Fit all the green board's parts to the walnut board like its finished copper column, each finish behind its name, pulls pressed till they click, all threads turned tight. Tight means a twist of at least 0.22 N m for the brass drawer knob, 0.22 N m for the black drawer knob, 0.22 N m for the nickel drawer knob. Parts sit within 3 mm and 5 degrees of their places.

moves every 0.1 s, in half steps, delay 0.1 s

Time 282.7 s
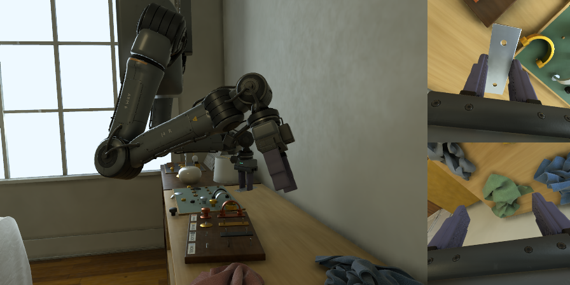C505 R536540412524590463535527590094e442528452 L535585594500600501439500579034e444532585

L491496379499526502500
L486496379500524500500
L480496380500524500500
L477498380499524502500
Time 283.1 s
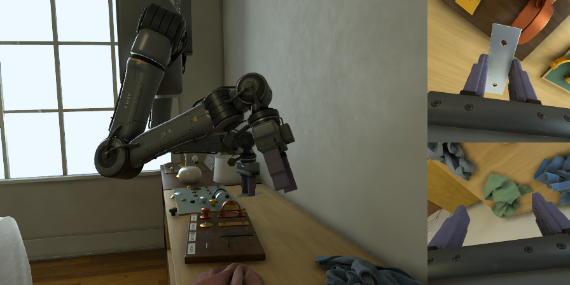C505 R536540412524590463535527590094e442528452 L532584567500600501455500589034e445532590

L474498380499522502500
L474496380497522500500
L473498382498524499500
L474498380500524500500
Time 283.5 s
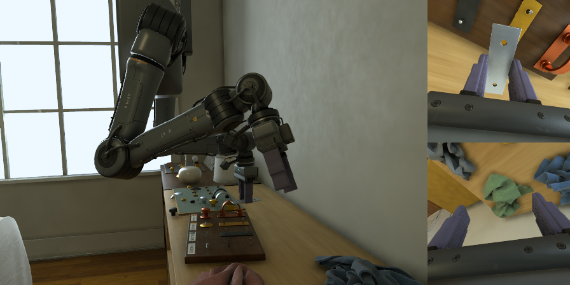C505 R536540412524590463535527590094e442528452 L527583540500600500471500596034e453533589

L474496380499522502500
L476498379499522502500
L475516389500524500500
L480534405500522500500
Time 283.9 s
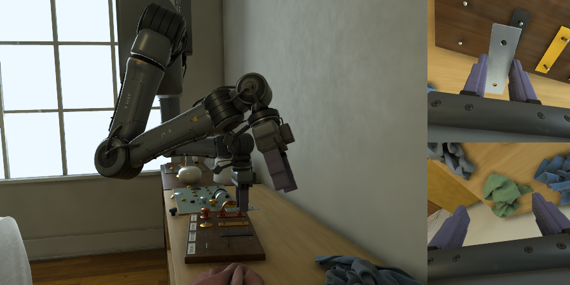C505 R536540412524590463535528590094e442528452 L521583513500600500489500599034e463533580

L487550435499514502500
L492560465
L497552487
L500536500
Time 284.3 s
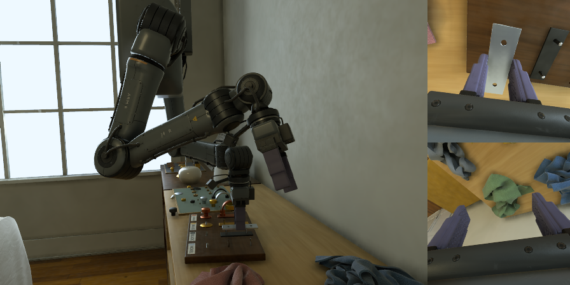C505 R536540412524590463535528590094e442528452 L518594501499600500497500600034e468532575

L502518501
hold
hold
hold
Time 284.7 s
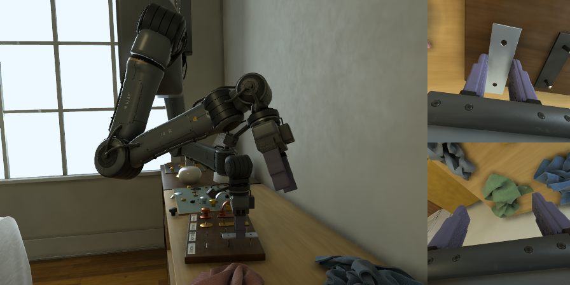C505 R536540412524590463535527590094e442528452 L518598501500600500497500600034e469531575

L499502502
L500508500
L500510500
L500510500
L500510500
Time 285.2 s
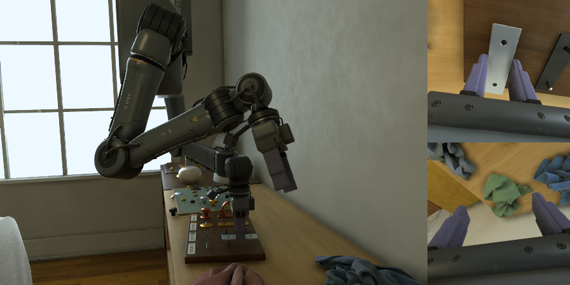C505 R536540412524590463535527590094e442528452 L518599501500600500497500600034e469531575

L500510500
L500510500
L500510500
L500510500
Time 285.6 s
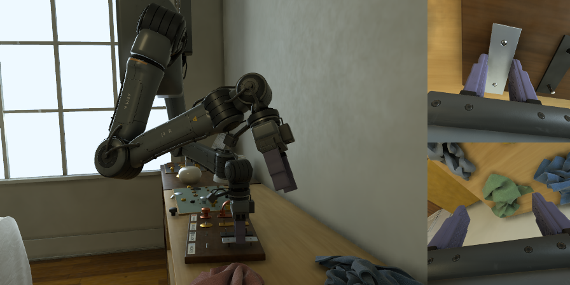C505 R536540412524590463535527590094e442528452 L518602501500600500497500600034e470531575

L500510500
L500510500
L500510500
L500510500
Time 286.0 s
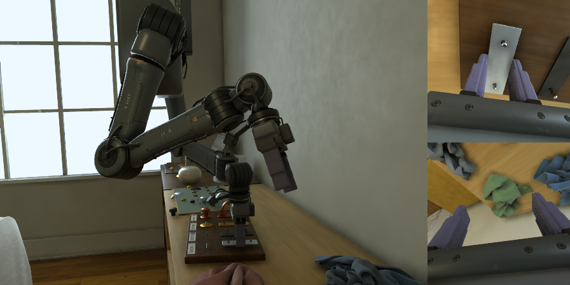C505 R536540412524590463535527590094e442528452 L518604501500600500497500600034e470531575

L500510500
L501508498
hold
L500502500
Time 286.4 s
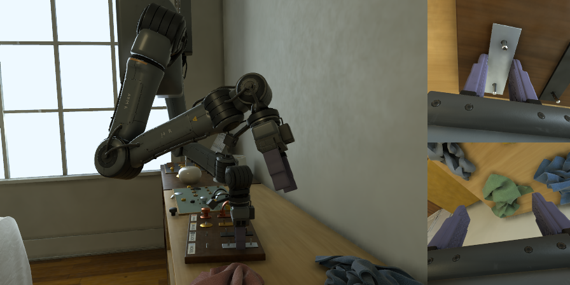C505 R536540412524590463535527590094e442528452 L519606501500600500497500600034e471531575

L500502500498500499500
hold
L500502500500500500500
L500500500
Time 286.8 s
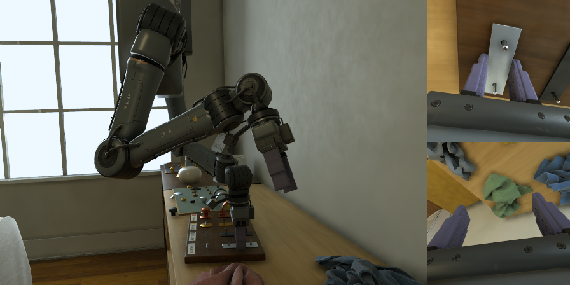C505 R536540412524590463535527590094e442528452 L519606501500600500497500600034e471531575

hold
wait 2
L500500500500500500513
hold
hold
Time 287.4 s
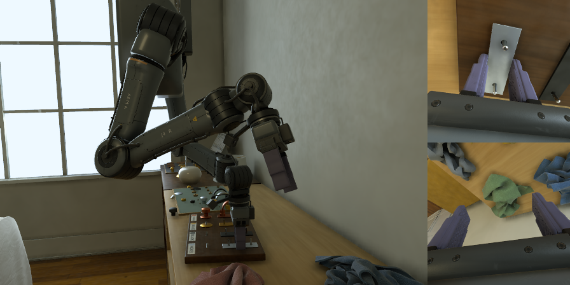C505 R536540412524590463535527590094e442528452 L519606501500600500497500600034e471531575

hold
hold
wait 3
L500482500
L500462503
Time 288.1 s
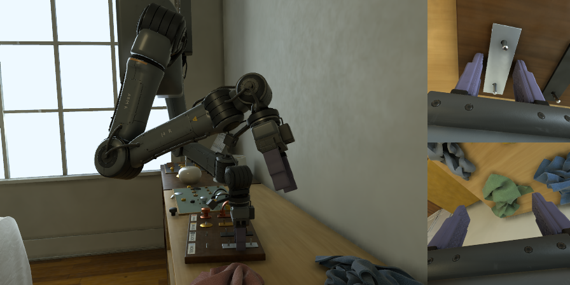C505 R536540412524590463535527590094e442528452 L518606501500600500497500600047e470531575

L503436513
L506418528500496500500
L512420554502482501500
L518436579502466504516
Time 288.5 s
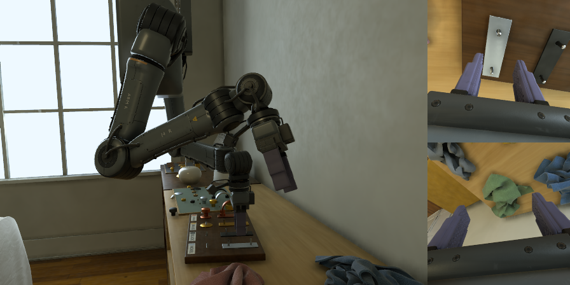C505 R536540412524590463535527590094e443528452 L519590505500600499494501600047e465532579

L522464599502456504500
L523488610502452504500
L525500614502452504500
L525504614502454504500
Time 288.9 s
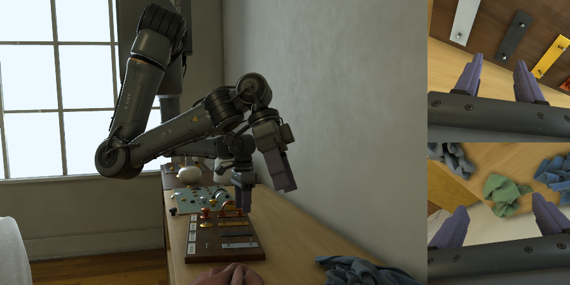C505 R536540412524590463535527590094e443528452 L524584528497600499461499592062e455533587

L527506615502454504500
L527508615505454504500
L525508614505454504500
L525506614505454504500
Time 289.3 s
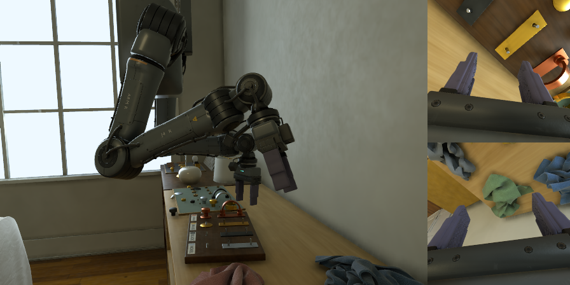C505 R536540412524590463535527590094e442528452 L530585553494600499432496573063e450533590

L521506613505456504500
L517506615505454504500
L511506615505452504500
L505508616506452502500
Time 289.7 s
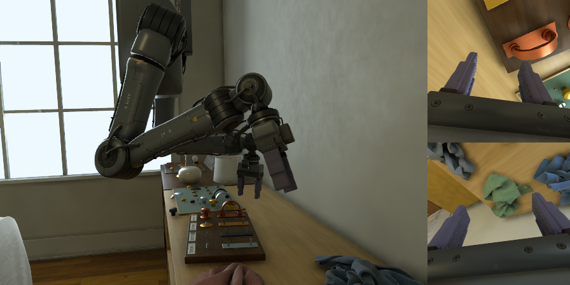C505 R536540412524590463535527590094e442528452 L534586579491600499411492544063e449533590

L498508615507454504500
L493506616506452505500e508500506
L488506615507452504500
L482506613507452504500
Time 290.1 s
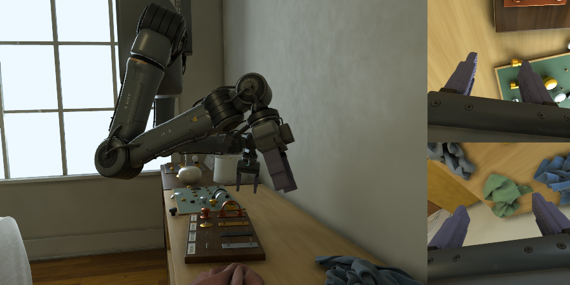C505 R536540412524590463535527590094e442527452 L533587605488599499401488508063e451533592

L475506612507452504500
L470506612507452504500
L462506609507454504500
L456506606509454505500
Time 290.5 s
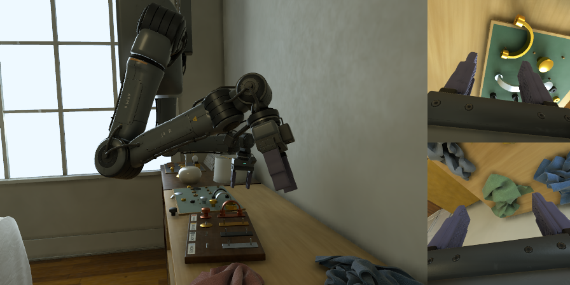C505 R536540412524590463535527590094e442528452 L527589630486599499405486471063e452532596

L452506605509454505500
L448506604509454505500
L443506601509454505500
L438506597509454505500
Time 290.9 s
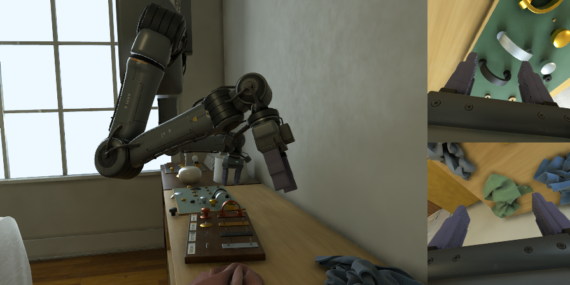C505 R536540412524590463535527590094e442528452 L516590653482598499422486439063e453532602

L434506596510456503500
L434504596510458503500
L431504596509456505500
L433506597509456505500
